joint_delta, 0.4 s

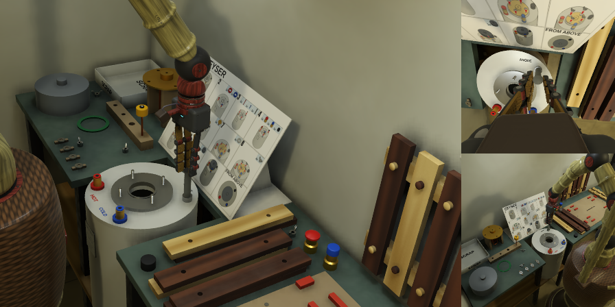R joints 0 7 39 100 0 34 -15, 518 -1 125, 0 0 -100, 26 -97 0, 22. Torso joints 266. Base. Camera 5 -1181 986, 40 75 -54, 90 -43 7

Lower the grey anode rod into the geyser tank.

R500540527486500446500496 B500500500
